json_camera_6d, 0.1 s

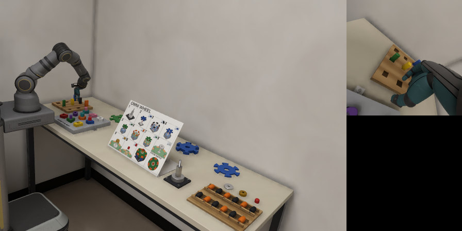R -685 -120 2116, -13 94 32, -56 -34 75, 25, tips 13 13 104, 12 66 105, 6 36 62. Base. Camera 1597, 13 -93 -33
{"arm": {"position": [-0.685, -0.120, 2.116], "rotation": [-0.816, 0.086, -0.572, -0.564, -0.338, 0.754], "gripper": 0.025, "thumb": [0.013, 0.013, 0.104], "index": [0.012, 0.066, 0.105], "middle": [0.006, 0.036, 0.062]}, "base": [0.000, 0.000, 0.000]}

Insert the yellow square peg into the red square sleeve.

{"arm": {"position": [-0.726, -0.148, 2.180], "rotation": [-0.724, 0.141, -0.675, -0.677, -0.327, 0.659], "gripper": 0.026, "thumb": [0.013, 0.013, 0.104], "index": [0.013, 0.066, 0.105], "middle": [0.006, 0.036, 0.063]}, "base": [0.000, 0.000, 0.000]}
